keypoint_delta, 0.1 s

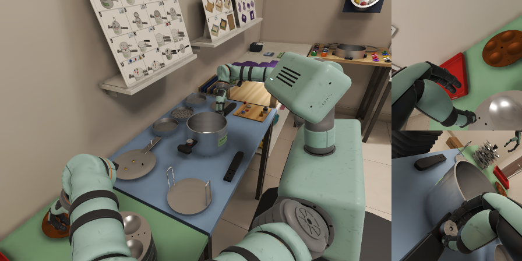R 98 574 1002, 0 100 -1, -44 0 -90, 18, tips 13 22 104, 19 54 105, 5 51 105. L -309 469 317, 0 100 0, 100 0 -7, 44, tips 12 -11 105, 17 -67 105, 3 -68 105. Base. Camera 685, -3 56 83, 100 5 0

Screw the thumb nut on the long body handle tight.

R500499500493500487506500513t501506499i500496500m500498500 L500500500496500500505500499t500500500i500501500m500500500 B500500500
